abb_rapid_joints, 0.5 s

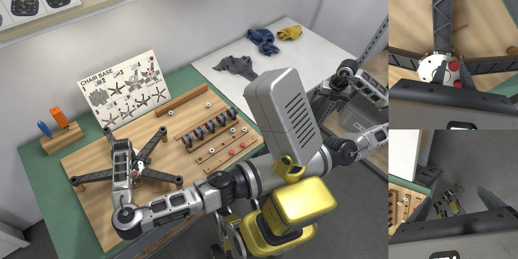R joints 134 89 -109 122 -75 111 -110, 300 -380 257, 0 0 -100, -57 -82 0, 110. L joints 63 98 -70 105 92 -82 -126, 320 502 117, 0 0 -100, -73 68 0, 32. Torso joints 373. Base. Camera -231 401 1124, 55 -18 -81, -31 -95 -1
T_ROB_R: MoveAbsJ [134.0,89.1,-108.8,122.0,-75.3,110.9,-109.5], vmax, fine, tool0;
T_ROB_R: g_MoveTo 110.0;
T_ROB_L: MoveAbsJ [63.1,97.7,-70.3,104.6,91.8,-82.4,-125.7], vmax, fine, tool0;
T_ROB_L: g_MoveTo 31.7;
Set_torso [373.4];
Set_base [0.0,0.0,0.0];

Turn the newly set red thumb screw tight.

T_ROB_L: MoveAbsJ [65.3,97.9,-72.3,105.0,91.5,-82.4,-57.6], vmax, fine, tool0;
